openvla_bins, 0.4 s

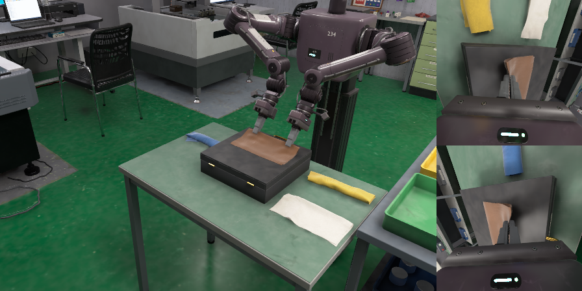R 157 -59 1510, -39 92 3, 55 21 81, 2. L 274 -6 1417, -40 92 3, -55 -21 -81, 2. Base. Camera 797, 1 -88 -48

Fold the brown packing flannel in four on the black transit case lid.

135 130 138 121 125 134 3 135 129 138 124 126 132 3 128 128 128
